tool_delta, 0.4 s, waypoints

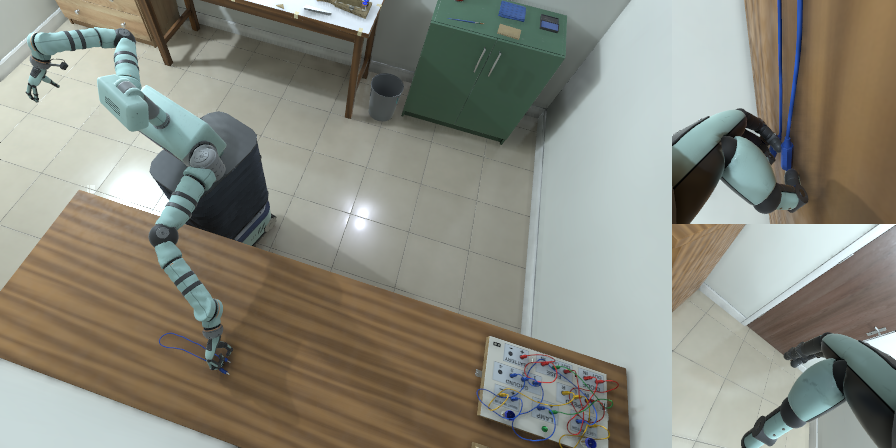R -1095 1197 1181, -11 99 9, -58 1 -81, 81, tips 13 -10 103, 18 89 104, 3 90 105. L -274 1381 177, 61 72 -33, 48 0 88, 14, tips 14 -21 90, 14 -57 91, 6 -36 62. Base. Camera 1384, 6 89 46, 100 -7 0

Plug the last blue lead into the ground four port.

R500501500500500500500 L501500502499500500493t501495500i500505500m500500500 B500500500
